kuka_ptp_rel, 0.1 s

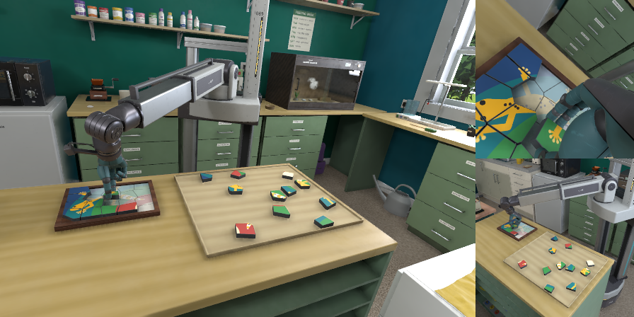R joints 16 82 276 -13 -100 139, 719 -242 54, 22 13 -97, -89 -39 -25, 36, tips 16 20 122, 24 70 123, 6 71 123, -8 29 64, -17 31 56. Torso joints 703. Base. Camera 1405 136 490, -92 0 -38, -4 100 9

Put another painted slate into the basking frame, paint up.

PTP_REL {A1 -0.01, A2 -0.19, A3 0.3, A4 0.01, A5 0.19, A6 0.06}
GRIP(20.9)
